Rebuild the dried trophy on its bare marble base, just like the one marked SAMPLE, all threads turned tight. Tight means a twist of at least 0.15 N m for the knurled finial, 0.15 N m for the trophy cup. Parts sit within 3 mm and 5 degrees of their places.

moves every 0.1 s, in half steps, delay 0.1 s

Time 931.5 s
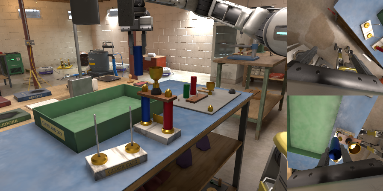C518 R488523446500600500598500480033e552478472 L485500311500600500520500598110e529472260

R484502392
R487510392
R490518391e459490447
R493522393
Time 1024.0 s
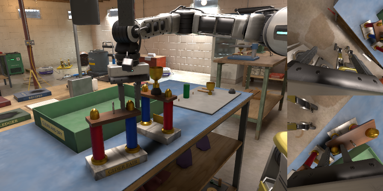C518 R483558398500600500413500451033e530497453 L485501311500600500520500598110e529471260

R500500500500382500500
R501500498500382500500
R500500500500382500500
R502500501500380500500
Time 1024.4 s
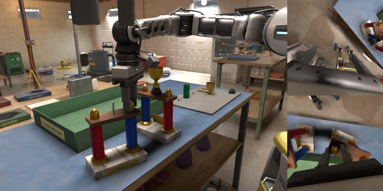C518 R483558398500600500473500404033e530498453 L485501311500600500520500598110e529471260

R499500502500382500500
R500500500500382500500e500500500
R500500500500382500500
R500500500500382500500
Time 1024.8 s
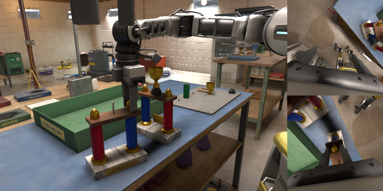C518 R483558398500600500558500419033e530499453 L485500311500600500520500598110e529471260

R500502500500382500500
R500500500500382500500
R499500502500382500500
R499500502500382500500
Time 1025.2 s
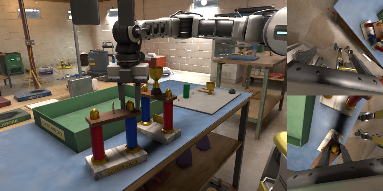C518 R483558398500600500600500495033e530500453 L485501311500600500520500598110e529471260

R500500500501382498500
R500500500501382498500
R500500500500380500500
R500500500500380500500
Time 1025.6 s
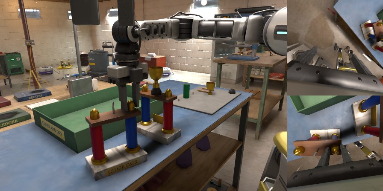C518 R483558399500600500558500582033e530502453 L485501311500600500520500598110e529471260

R500500500500382500500e500498500
R498500499500382500500
R498500499500382500500
R501500498500382500500
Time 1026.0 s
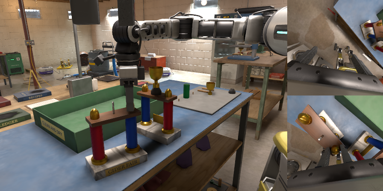C518 R483558398500600500483500599033e530502453 L485500311500600500520500598110e529471260

R500500500500408500500
R500500500501456498500
hold
R500500500500500500500
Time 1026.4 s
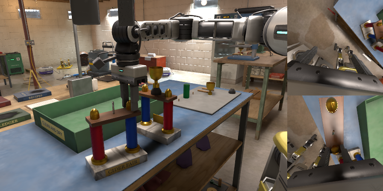C518 R483558398500600500435500576033e530502453 L485501311500600500520500598110e529471260

hold
R500500500500500500486
hold
hold
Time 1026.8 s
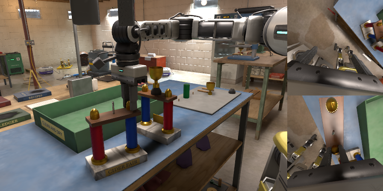C518 R483558398500600500435500576023e530502453 L485500311500600500520500598110e529471260

hold
R500500500500528500495
R500500500500574500500
R500500500500606500500
R500500500500616500500
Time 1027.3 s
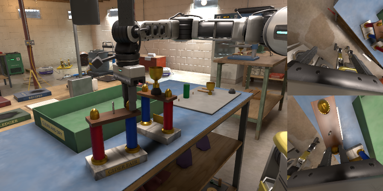C518 R483558398500600500467500594023e530502453 L485501311500600500520500598110e529471260

R500500500500618500500e502490501
R500500500499620502500
R500500500499620502500
R500500500500618500500
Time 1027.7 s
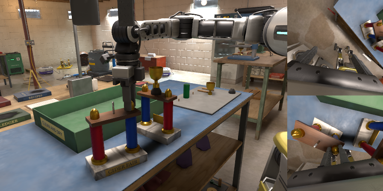C518 R483558399500600500553500585023e530501453 L485501311500600500520500598110e529472260

R501500498500618500500
R501500498500618500500
R501500498500618500500
R501500498500618500500
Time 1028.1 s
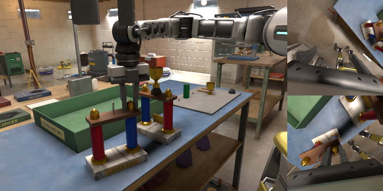C518 R483558399500600500597500522023e530501453 L485500311500600500520500598110e529471260

R501500498500618500500e503488502
R501500498499618502500
R501500498499618502500
R501500498500618500500
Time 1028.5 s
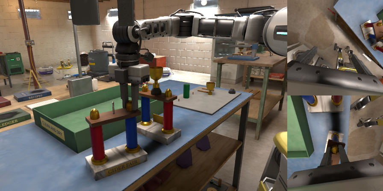C518 R483558399500600500578500438023e530499453 L485501311500600500520500598110e529472260

R501500498498620499500
R501500498498620499500
R501500498500618500500
R501500498500618500500
